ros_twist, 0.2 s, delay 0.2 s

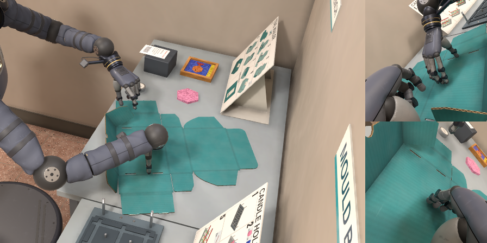R 579 -169 775, 3 2 -100, 14 99 3, 96, tips 15 -12 122, 21 105 124, 4 106 125, -13 107 122, -28 104 102. L 521 20 859, 20 -30 -93, -51 78 -36, 45, tips 15 -5 123, 15 -86 121, 6 -44 75, -10 -41 66, -22 -39 59. Base. Camera 375 -1282 1838, 21 76 -62, 98 -18 11

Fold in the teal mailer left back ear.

right_twist: {linear: {x: 0.000, y: 0.000, z: 0.000}, angular: {x: 0.00, y: 0.00, z: 0.00}}
right_gripper: {position: 0.096}
right_thumb: {thumb_x: 0.000, thumb_y: 0.000, thumb_z: 0.000}
right_index: {index_x: 0.000, index_y: 0.000, index_z: 0.000}
right_middle: {middle_x: -0.005, middle_y: 0.001, middle_z: 0.001}
right_ring: {ring_x: 0.000, ring_y: 0.000, ring_z: 0.000}
right_little: {little_x: 0.000, little_y: 0.000, little_z: 0.000}
left_twist: {linear: {x: 0.195, y: 0.068, z: -0.050}, angular: {x: 0.20, y: 0.12, z: -0.11}}
left_gripper: {position: 0.034}
left_thumb: {thumb_x: 0.000, thumb_y: -0.026, thumb_z: -0.013}
left_index: {index_x: 0.000, index_y: 0.015, index_z: 0.003}
left_middle: {middle_x: 0.000, middle_y: 0.000, middle_z: 0.000}
left_ring: {ring_x: 0.000, ring_y: 0.000, ring_z: 0.000}
left_little: {little_x: 0.000, little_y: 0.000, little_z: 0.000}
cmd_vel: {linear: {x: 0.000, y: 0.000}, angular: {z: 0.00}}
